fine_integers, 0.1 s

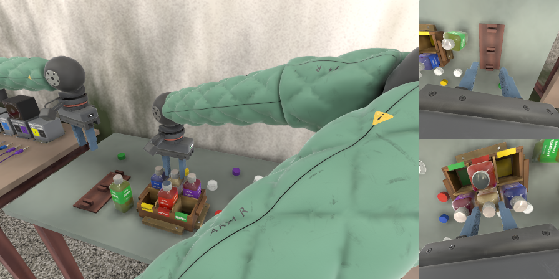R 608 -204 131, 0 0 -100, 0 100 0, 37. L 567 61 207, 0 0 -100, 19 98 0, 43. Camera 135 -451 556, 83 24 -50, 29 -96 2
60808,-20410,13148,-37,31413,-44,3731,56671,6064,20678,3002,31250,-35,4306

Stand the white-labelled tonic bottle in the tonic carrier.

60802,-20402,13201,-37,31415,-65,3704,56686,6059,20663,3010,31249,-41,4306
